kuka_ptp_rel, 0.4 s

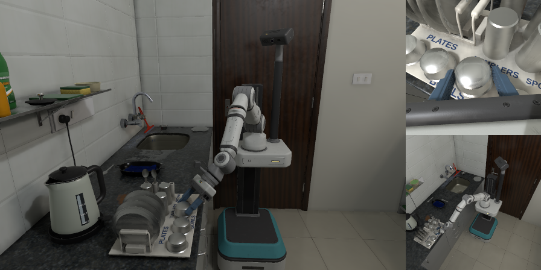R joints 18 53 77 -78 32 106, 762 -349 892, 38 -67 -63, -87 -50 0, 62. Torso joints 468. Base. Camera 1587 -224 1419, -96 -6 -29, -6 100 -2

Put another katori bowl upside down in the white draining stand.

PTP_REL {A1 0.00, A2 1.28, A3 -0.30, A4 -1.53, A5 -0.18, A6 1.80}
GRIP(57.9)
